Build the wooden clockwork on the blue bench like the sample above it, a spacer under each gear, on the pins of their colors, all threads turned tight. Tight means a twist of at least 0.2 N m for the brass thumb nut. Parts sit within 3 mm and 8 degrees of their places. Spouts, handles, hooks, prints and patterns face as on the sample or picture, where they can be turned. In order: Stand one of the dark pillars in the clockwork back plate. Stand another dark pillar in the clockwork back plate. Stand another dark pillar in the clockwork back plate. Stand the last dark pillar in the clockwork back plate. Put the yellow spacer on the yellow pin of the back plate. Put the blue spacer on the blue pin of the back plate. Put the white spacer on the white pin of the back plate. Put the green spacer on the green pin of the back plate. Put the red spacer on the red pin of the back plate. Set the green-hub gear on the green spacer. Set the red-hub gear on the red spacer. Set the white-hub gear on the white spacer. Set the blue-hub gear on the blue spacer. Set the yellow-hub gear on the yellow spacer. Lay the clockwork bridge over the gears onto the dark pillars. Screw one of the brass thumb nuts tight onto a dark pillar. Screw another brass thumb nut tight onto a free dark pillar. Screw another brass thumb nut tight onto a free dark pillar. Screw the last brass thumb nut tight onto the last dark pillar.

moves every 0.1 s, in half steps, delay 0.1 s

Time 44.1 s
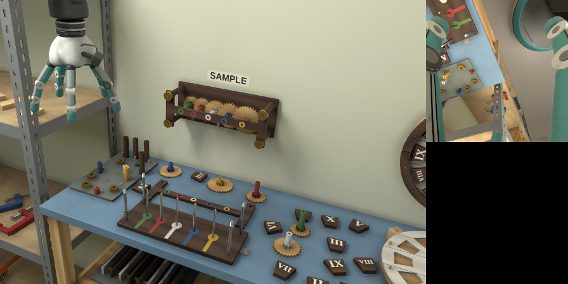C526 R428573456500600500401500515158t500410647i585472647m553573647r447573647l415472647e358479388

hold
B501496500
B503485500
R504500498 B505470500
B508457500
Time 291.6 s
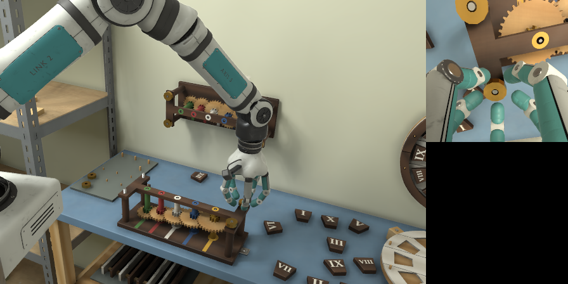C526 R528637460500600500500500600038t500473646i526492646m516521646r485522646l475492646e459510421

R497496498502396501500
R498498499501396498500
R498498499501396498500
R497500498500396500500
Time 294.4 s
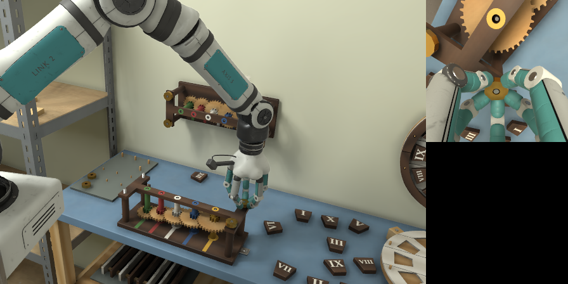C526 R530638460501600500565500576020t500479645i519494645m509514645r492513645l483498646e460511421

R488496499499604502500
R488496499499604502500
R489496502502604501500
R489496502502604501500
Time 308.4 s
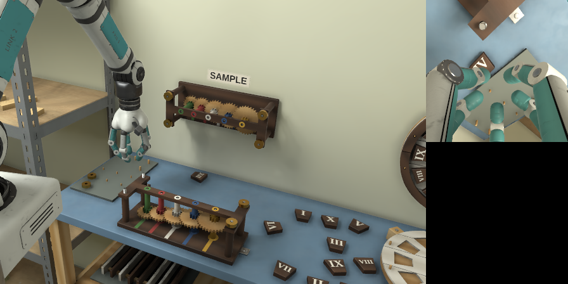C526 R447631506500600500414500550038t500473646i525492646m516522647r484522647l475492646e420497437

R411500551502464501500
R413500549502464501500
R415506546502464501500
R421518545502464501500
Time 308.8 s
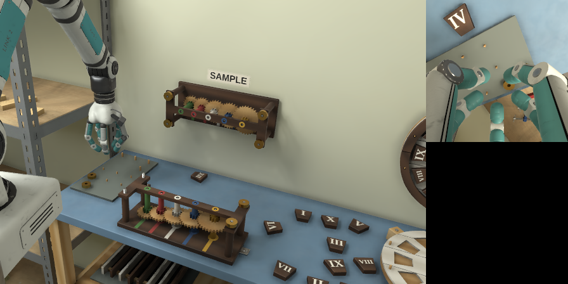C526 R427631518501600500403501524038t500473646i525492646m516522647r484522647l475492646e412500443

R434540538502464501500
R448562529500464500500
R470580517500470500500
R488586506502476501500
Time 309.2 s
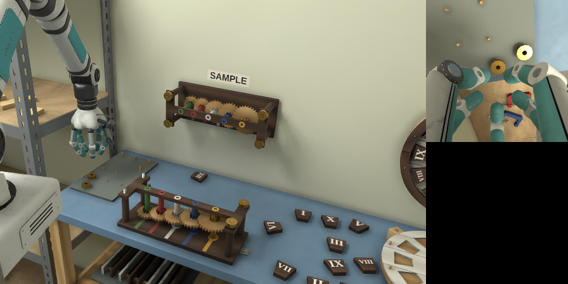C526 R410642527501600500400501493038t500473646i525492646m516522647r484522647l475492646e406508452

R498570499502482501500
R502546497502488501500
R501522498
hold
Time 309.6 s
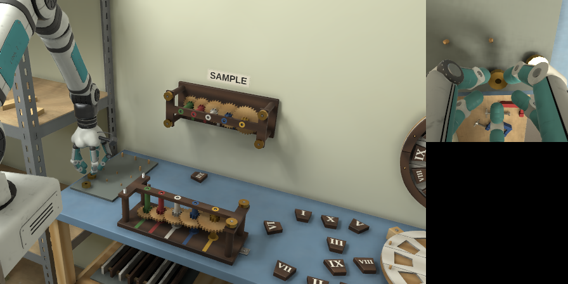C526 R410656528500600500402500481038t500473646i525492646m516522647r484522647l475492646e405517460

hold
R502498497
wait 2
R502498497
R505498496
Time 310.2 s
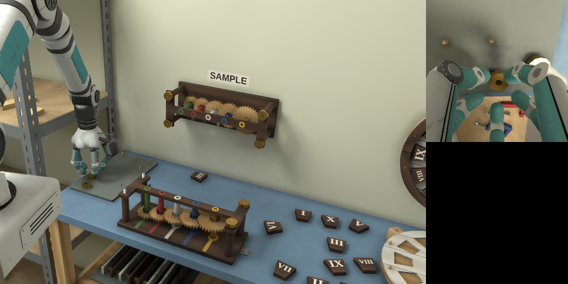C526 R410657528500600500402500481038t500473646i525492646m516522647r484522647l475492646e405517460

hold
hold
hold
R499510494
R498522493
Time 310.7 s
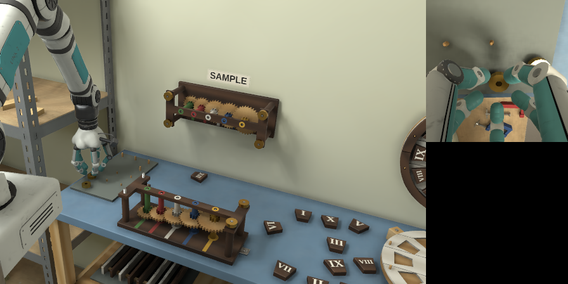C526 R410657528500600500402500482038t500473646i525492646m516522647r484522647l475492646e406517460

R498524496
R500520500t500501500i499500500m499499500r501498500l501500500
R501512498t500504500i496501500m497496500r503496500l504501500
R502504497r503496500
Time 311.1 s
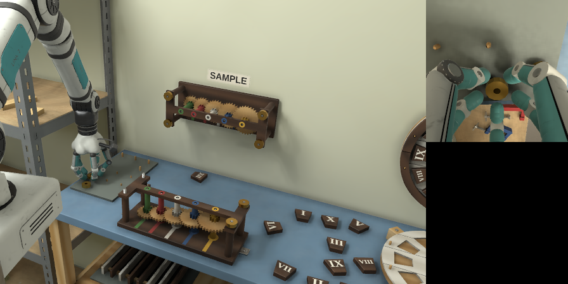C526 R410662527500600500402500482038t500473646i525492646m516521647r484522647l475492646e405520462

Rt500504500i495502500m497496500r503496500l504501500
Rt500504500i495502500m497496500r503495500l504501500
Rt500504500i495502500m497496500r503495500l504501500
Rt500504500i499500500m497496500r501499499l505501500
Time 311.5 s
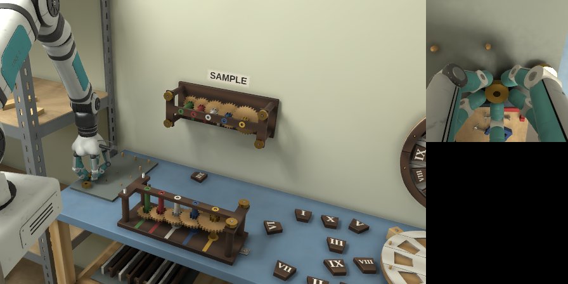C526 R410663527500600500402500482027t500478646i520494647m512517647r487518647l480493646e405521462

Rt500503498i494502497m497495497r504494496l505502497
Rt500509495i485505491m491488491r510486491l514505492
R501490498t500515491i477508485m486481485r515479485l522507486
R501476498t500517490i475509484m485480484r516479484l523508484
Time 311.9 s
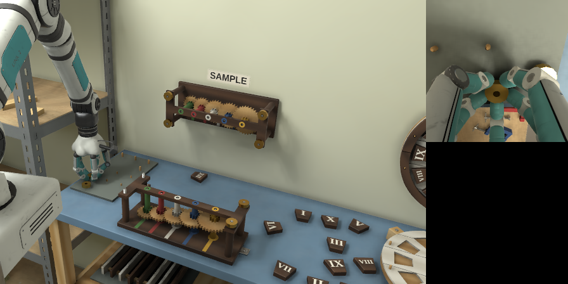C526 R410663527500600500402500482023t500480646i518494646m511515646r488516647l482494646e406521462

R501474498i477509485
R501478498t500516491l523507485
R501486498
Rr515479484
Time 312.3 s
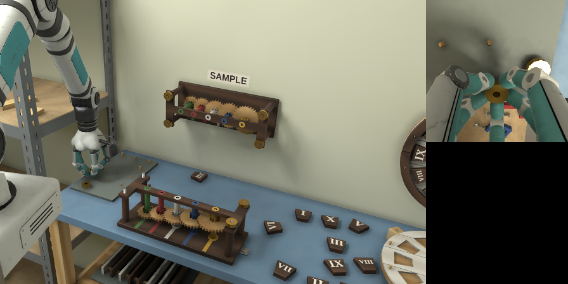C526 R410658527500600500402500482022t500481645i517494646m510515646r489516646l482495646e405518460

hold
hold
R513490480499492502500
R527480461499484502500
R541468443500480500500
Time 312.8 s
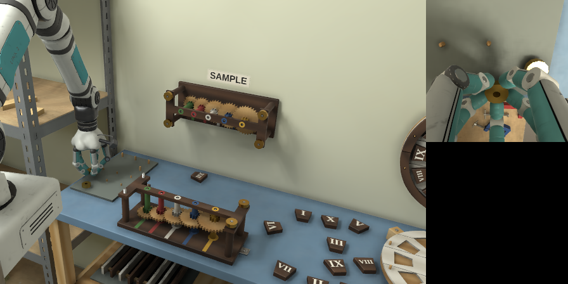C526 R411657526500600500402500479022t500481645i517494646m510515646r488515646l482495646e406517459

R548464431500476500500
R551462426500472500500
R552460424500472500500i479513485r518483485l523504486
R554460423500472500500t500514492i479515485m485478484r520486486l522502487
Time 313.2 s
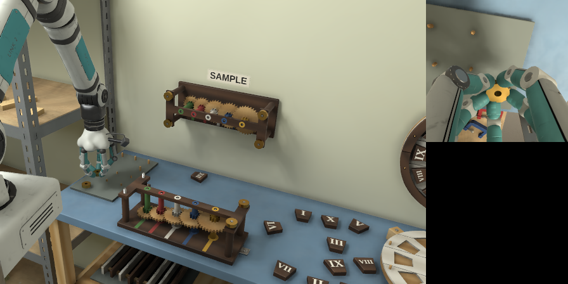C526 R420650512500600500408500461021t500482645i516491646m511516646r486511645l483496645e411506450

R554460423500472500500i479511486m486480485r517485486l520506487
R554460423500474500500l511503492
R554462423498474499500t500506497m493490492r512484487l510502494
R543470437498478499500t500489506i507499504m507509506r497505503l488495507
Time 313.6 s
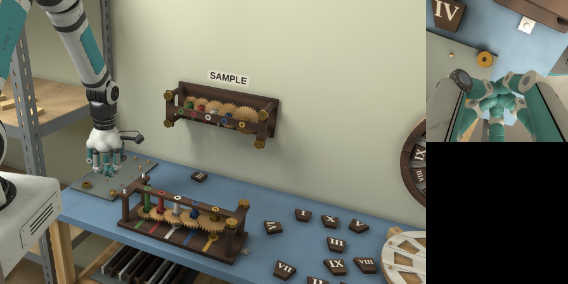C526 R432641495499600501418500443003t500491640i510495643m504505640r492510644l494499639e416496437

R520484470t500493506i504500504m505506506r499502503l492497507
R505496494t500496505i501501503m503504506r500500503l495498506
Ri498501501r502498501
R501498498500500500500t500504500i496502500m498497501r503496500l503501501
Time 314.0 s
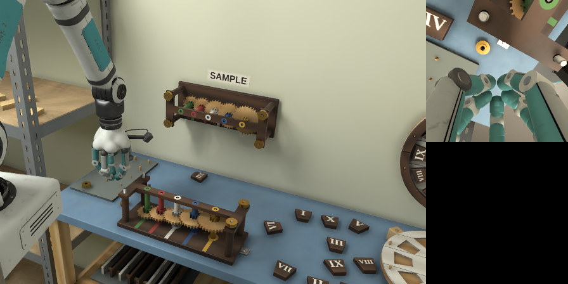C526 R438637487500600500424500435014t500484646i514495646m508511646r491512647l486496646e417492431

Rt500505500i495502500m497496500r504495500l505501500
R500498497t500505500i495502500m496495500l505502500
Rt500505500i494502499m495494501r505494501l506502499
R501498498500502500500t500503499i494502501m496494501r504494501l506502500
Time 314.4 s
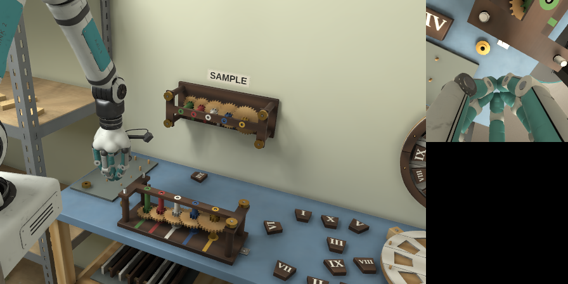C526 R438637487500600500424500435007t500488647i511496648m507509648r493509648l488496648e417492431

R501498498500532500500t500497499i503499498m502503497r498503497l498499498
R500498497500574500500t500494499i506498498m504506496r496506496l494498498
R500496497500596500500t500492499i510497497m508511498r492512498l491498498
R501496498500602500500t500490499i511497499m507510498r493510498l489497499
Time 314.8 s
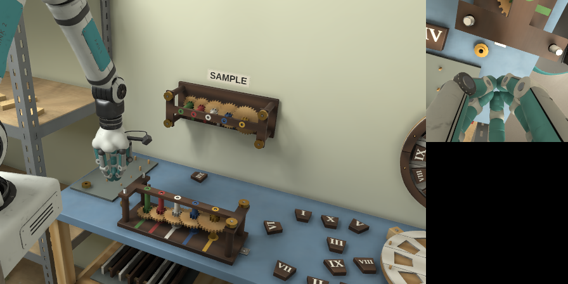C526 R438637487500600500409500459010t500486647i512495647m508510648r493510648l488495647e417492431

R501496498500604500500t500489500i512497500m507510499r493510499l488496500
R501498498500604500500t500489500i512497500m506509499r494509499l488496500
R500498497502602501500t500489500i512496500m507509500r493509500l488496500
R500496497502602501500t500489500i512496500m507509500r493509500l489496500
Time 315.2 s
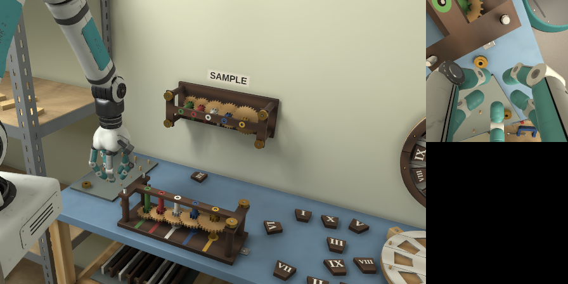C526 R438637487500600500406500535038t500472647i525492646m516522646r484522646l475492646e417492430

R501496498499602502500t500489500i511496500m507510500r493510500l489497500
R501498498499604502500t500492500i509497500l491497500
R501498498500604500500i505498500r497505500
R500496497500602500500
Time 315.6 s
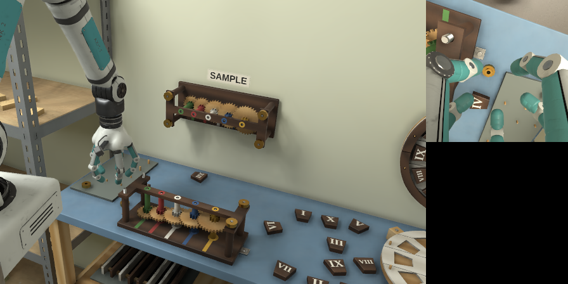C526 R438637487500600500459499591065t500459647i538488646m524533647r477533647l462488646e417492430

R498500499500594500500r499501500
R492516504499564502500
R484532508499536502500
R479544512500530500500
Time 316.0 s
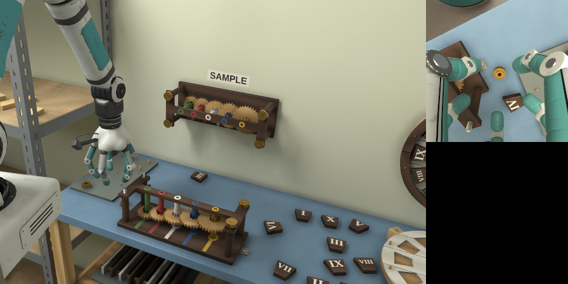C526 R437638487500600500524500597069t500458646i540487646m525534647r475535647l459486646e417493431

R480550513500532500500
R486552509502534501500
R491548506502536501500
R500542503500538500500
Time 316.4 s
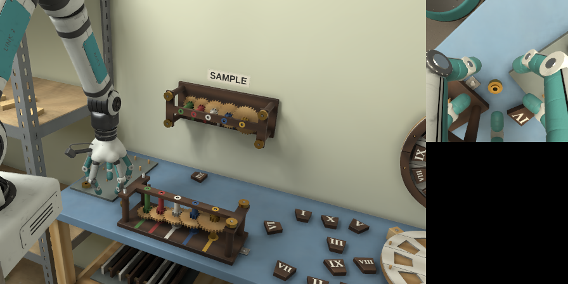C526 R433649490499600500547500588069t500458646i540487646m525534647r475535647l459486646e418499440

R507538500499536502500
R512532497499534502500
R515526496500532500500
R514518495500524500500
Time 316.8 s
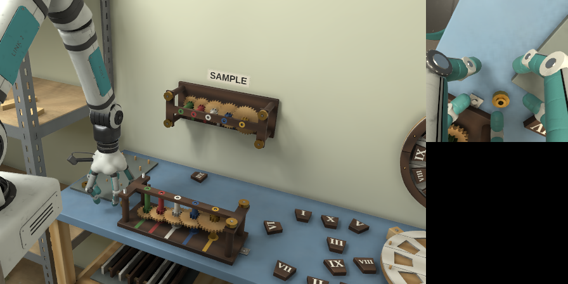C526 R434658491499600499570502571069t500458646i540487646m525534647r475535647l459486646e420505446

R511512496500516500500
R506504495500508500500
hold
hold
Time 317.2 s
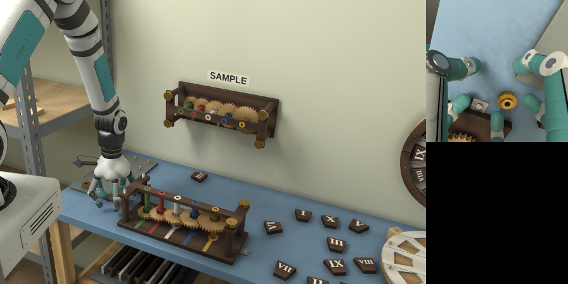C526 R436661490498600499579502561069t500458646i540487646m525534647r475535647l459486646e422507448

hold
hold
hold
R498500499
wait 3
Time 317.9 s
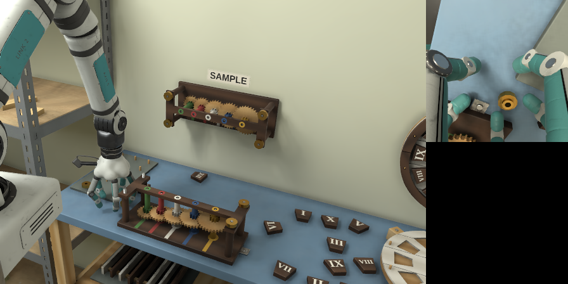C526 R436661490498600499579502561069t500458646i540487646m525534647r475535647l459486646e422507448

R507504498500502500500
R512512494
R509516494
R504514498t500502500i499501500m499499500r501498500l501501500
R502510501t500505500i495502500m497496500r503496500l504502500
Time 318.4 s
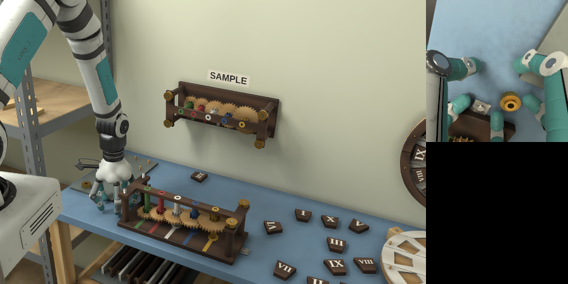C526 R437664490499600499580502561069t500458646i540487646m525534647r475534647l459486646e423509449

R502504501t500508500i492503500m495493500r505494500l508503500
R503500500t500505500i491503500m496495500r503497500l510503500
Rt500505500i496501500m497496500r503496500l504501500
Rt500504500i496501500m499499500r503496500l504501500
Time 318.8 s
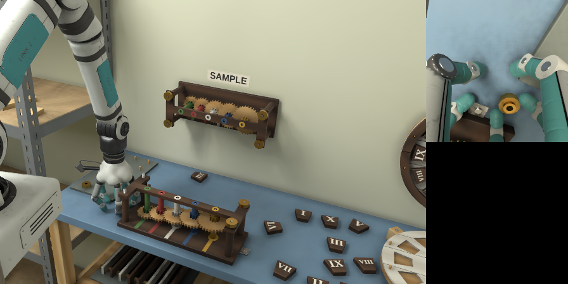C526 R438665490499600499580501561056t500465646i534489646m521529647r478529647l466489646e424510450

Rt500501499i498501499m498497499r502498499l502501499
Rt500501499i496501499m497496499r503497499l504501499
Rt500502500i495501499m496495499r504496499l504501499
R500500497t500503500i496501499m496496499r504497499
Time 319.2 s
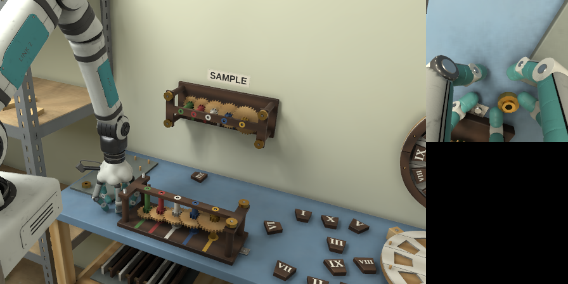C526 R438665490499600499579501561052t500467646i530490646m521527646r479527646l469490646e424510450

hold
hold
R500498497
R500490497t500499501i503499502m498500501r502500501l498499502
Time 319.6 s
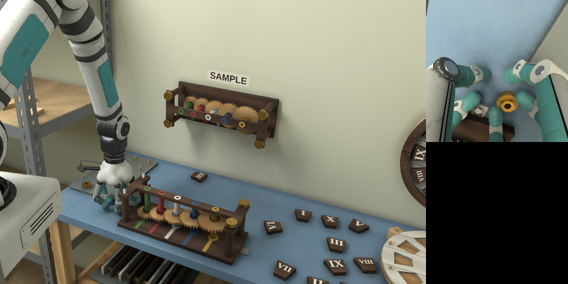C526 R438665490499600499579502561047t500470646i526491645m521525646r480525646l472491645e424510450

R500480500m497500501
R499476502r503500500
R496480499m496500499r504500499
R497488500i501500500
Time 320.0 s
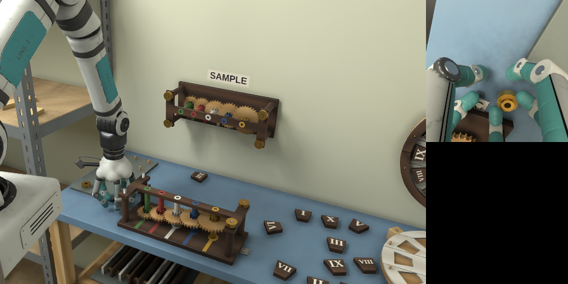C526 R437661490499600499579502561049t500469647i529490647m521526648r479526647l470490647e423508448

R500494500m495499499r505500499
R501498498m495499499
hold
R500496500m494499498r505499499l500500499
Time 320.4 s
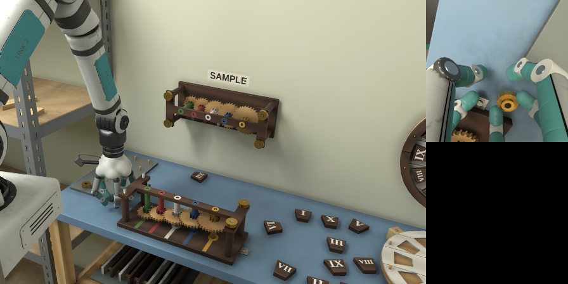C526 R437661490498600499579502561049t500469647i530490647m520526647r480526647l470490647e422507448

R496482515r506499499
R493470532502502501500
R502468547504508505500m494499498
R515474556507514508500m493499498r507499498
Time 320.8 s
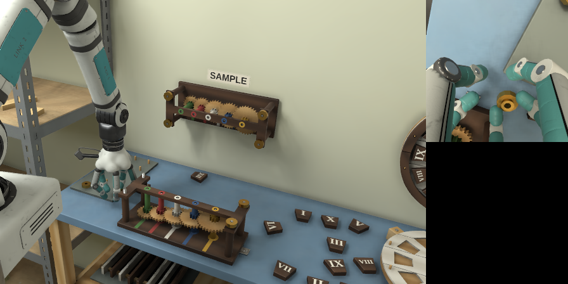C526 R436656496498600500580502560048t500469647i530490647m520526647r480526647l470490646e421506447

R527482561510518513500
R534490558511520516500m493499498
R537492551511524518500r507499498
R537492543513528520500m492498498r508499498
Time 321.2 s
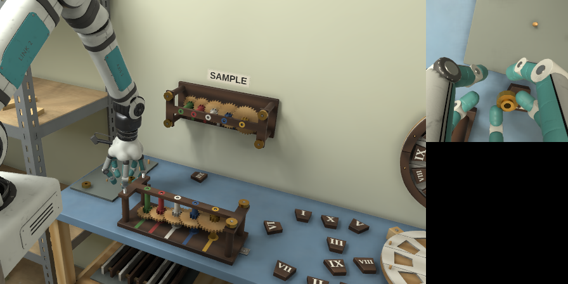C526 R442653509488599507588507548048t500469647i530490647m520526647r480526647l470490646e425508448

R536494532512528521500
R534496521510528523500
R534498515510528523500
R533496513509526524500r509499498
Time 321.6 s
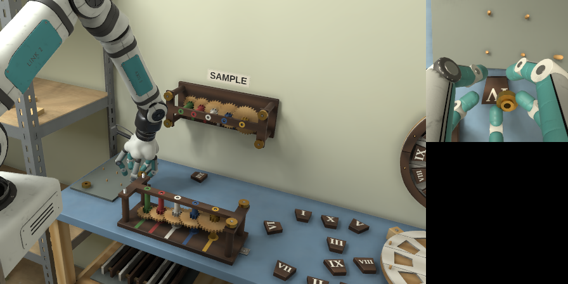C526 R449652517474595519594520528048t500469647i530490647m520525646r480525647l470490646e433513449

R532496507508526526500m491499499
R532496504506526525500
R529498502505524526500m491498498r509499497
R528498499505524526500m490498497r510499497
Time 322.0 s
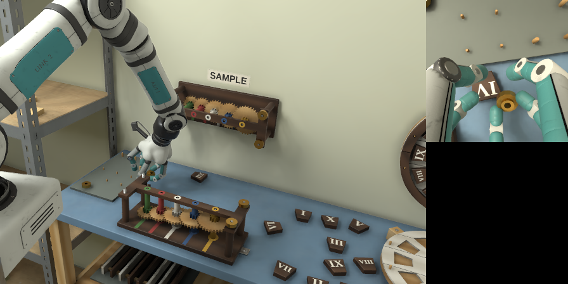C526 R456652519461587530592537511048t500469647i530490647m520526647r480526647l470490646e442517447

R531498499504524528500
R531498499503524530500
R528498499503522530500m490498497
R527498498503522530500
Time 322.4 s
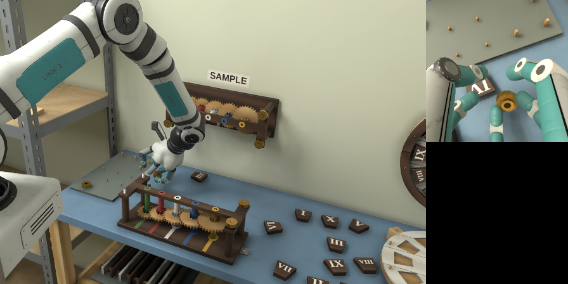C526 R462651519450576540582556496048t500469647i530490647m519526647r480525647l470490646e450524446

R528500499501520531500r511499498
R528502499499520532500
R527504498499518532500m489498497
R522506497500518533500m489498496r511498497
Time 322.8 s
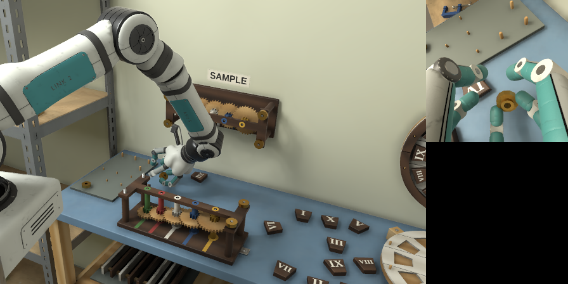C526 R469651520440563549565574484048t500469647i530490647m519526647r480526647l470490646e459532444

R520512497499516534500
R517516498497514533500r512497496
R511520498497514530500
R504522498497512523500
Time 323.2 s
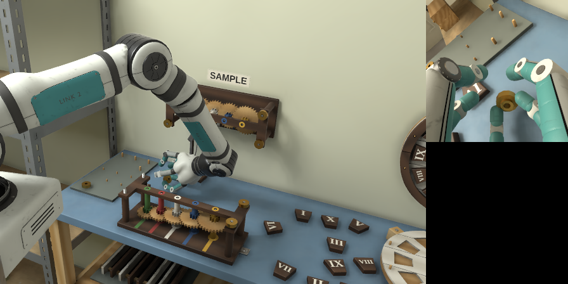C526 R473654520431548555542588476048t500469647i530490647m519525646r481526647l470490646e465545443

R501514498499506514500m489498497
Rr512497496
Rm488498497
Rr513497496
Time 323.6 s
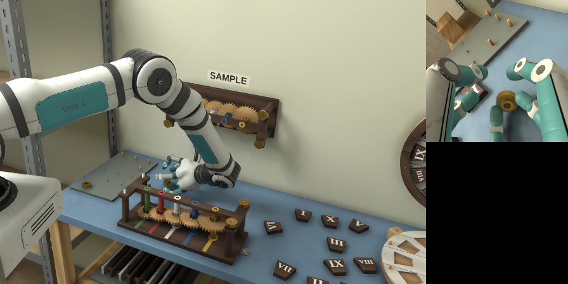C526 R473657520430541558532591474047t500469647i530490647m519525646r481526647l470490646e468552443

hold
Rm488498497
R497496498
R496496499m487498497
hold
